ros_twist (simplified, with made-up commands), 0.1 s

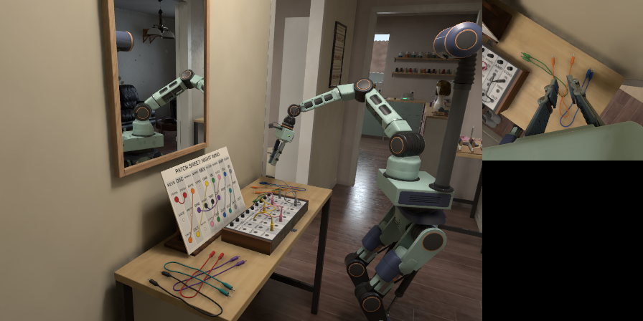R 601 -217 965, 32 14 -93, 42 -91 1, 24. Base. Camera 622 1502 1450, 8 -96 -28, -99 -9 3

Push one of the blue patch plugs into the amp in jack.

twist: {linear: {x: -0.021, y: -0.112, z: -0.066}, angular: {x: 0.07, y: -0.31, z: -0.69}}
gripper: {position: 0.024}
cmd_vel: {linear: {x: 0.000, y: 0.000}, angular: {z: 0.00}}
